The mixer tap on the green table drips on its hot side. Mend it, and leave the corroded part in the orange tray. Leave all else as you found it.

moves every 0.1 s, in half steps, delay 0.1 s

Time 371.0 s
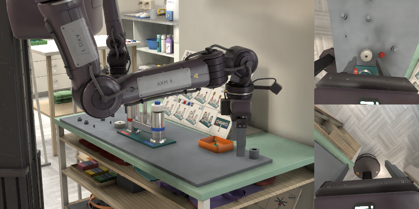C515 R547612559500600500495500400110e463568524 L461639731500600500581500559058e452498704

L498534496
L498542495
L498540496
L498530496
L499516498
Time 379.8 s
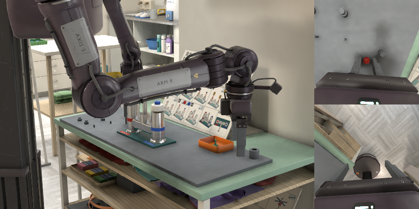C515 R547612559500600500495500400110e463568524 L472650740500600500580500559032e454516701

hold
hold
hold
hold
L499490498
L498478496
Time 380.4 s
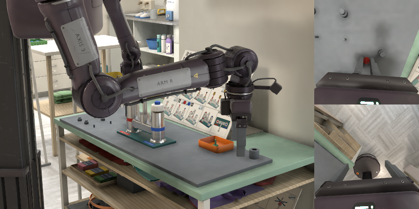C515 R547612559500600500495500400110e463568524 L472650740500600500580500559019e453516701

L498452495
L498426490
L500404480
L502396464
L502400449
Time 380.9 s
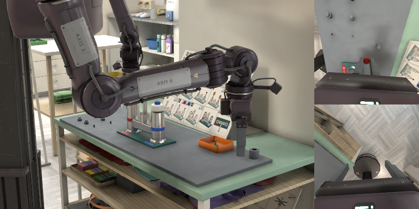C515 R547612559500600500495500400110e463568524 L473632738500600501580499559019e453498704

L502410436
L505426426
L505444421
L505466426
L506486438e491486495
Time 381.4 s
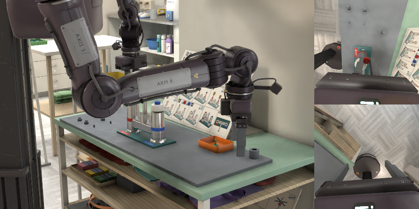C515 R547612558500600500495500400110e463568524 L474612719500600501580499559019e453472700

L502504460
L498512481
L498510495
hold
hold
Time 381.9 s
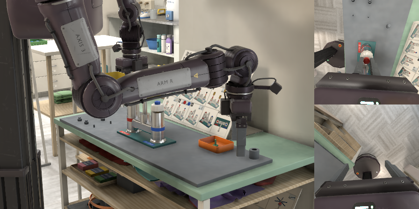C515 R547612559500600500495500400110e463568524 L475613712500600500580500559019e452471700

L498496496
L498498496
L497502499
L497508499
L497510499
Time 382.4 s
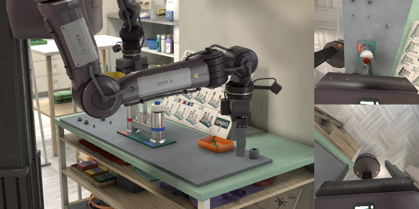C515 R547612559500600500495500400110e463568524 L475614712500600500580500559019e452472700

L498510496
L498508496
L498508496
L498510496
L499512498
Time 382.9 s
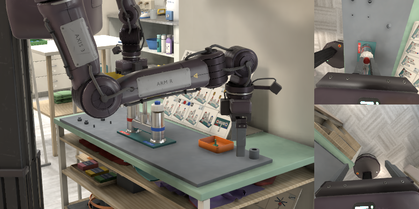C515 R547612558500600500495500400110e463568524 L475615712500600501580499559019e452474700

L499514498
hold
hold
L498500501
hold
hold
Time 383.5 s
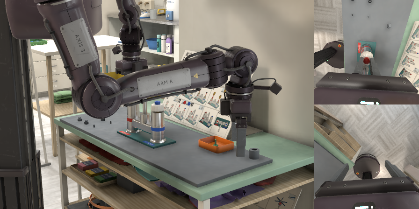C515 R547613558500600500495500400110e464568524 L475615712500600500580500559019e452474700

hold
L497498497500500500500
hold
hold
hold
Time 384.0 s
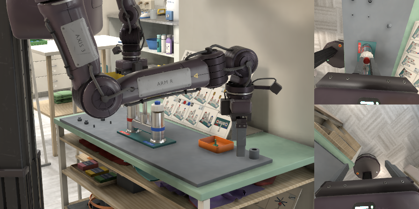C515 R547612559500600500495500400110e463568524 L475615712500600500580500559019e452473700

L497498497500500500521
hold
hold
hold
hold
hold
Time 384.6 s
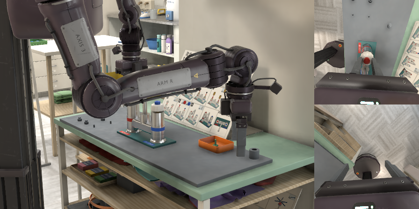C515 R547612559500600500495500400110e463568524 L474615712500600500580500560036e452473700

hold
hold
L499494498500500500540
L501482497
L496464500
L471442508
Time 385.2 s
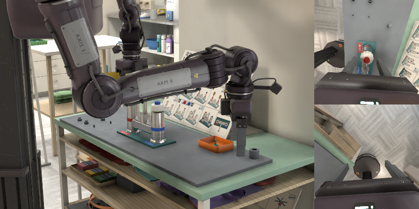C515 R547612559500600500495500400110e463568524 L475614712500600500580501560069e452472700

L447424519
L431424526
L421432528
L418440532
L426452530
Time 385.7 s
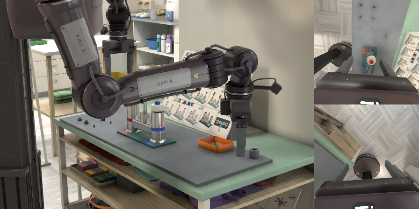C515 R547612558500600500495500400110e463568524 L461596718500600500580500560080e449455692

L443470521
L464486512
L481496506
L494498501
hold
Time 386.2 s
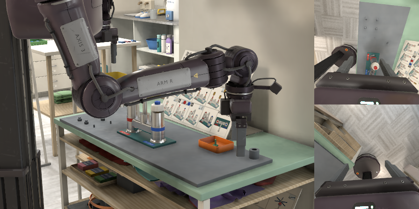C515 R547612559500600500495500400110e463568524 L448589724500600500580500559080e447450688

L498498496502500499500
hold
hold
hold
hold
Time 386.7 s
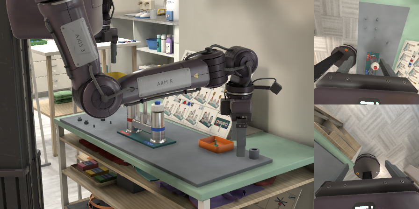C515 R547612559500600500495500400110e463568524 L448589723500600500580500559080e447450688

hold
hold
hold
hold
hold
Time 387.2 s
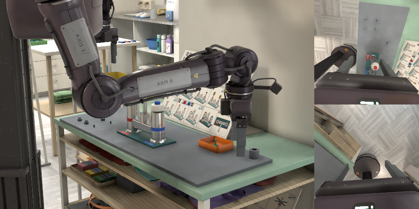C515 R547612559500600500495500400110e463568524 L448589723500600500580500559080e446450688

hold
hold
hold
hold
hold
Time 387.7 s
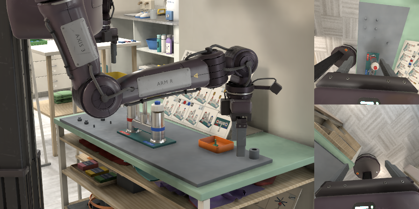C515 R547612559500600500495500400110e463568524 L448589723500600500580500559080e446450688

done
